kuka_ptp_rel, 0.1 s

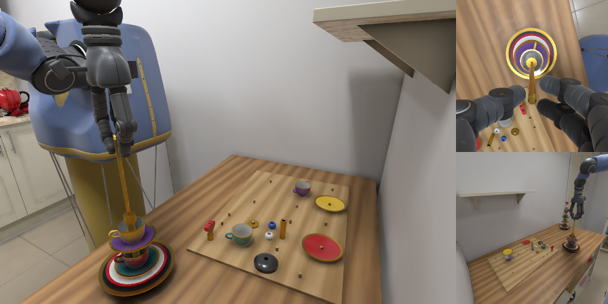R joints 148 56 -131 134 -77 28 -1, 531 -343 326, -1 1 -100, -94 33 1, 14, tips 0 -19 176, 15 18 178, -15 17 178. Torso joints 663. Base. Camera 954 -622 475, -50 79 -35, 85 53 -1

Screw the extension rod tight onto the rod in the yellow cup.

PTP_REL {A1 0.28, A2 -0.11, A3 -0.23, A4 0.08, A5 0.11, A6 0.17, A7 -10.51}
GRIP(13.6)
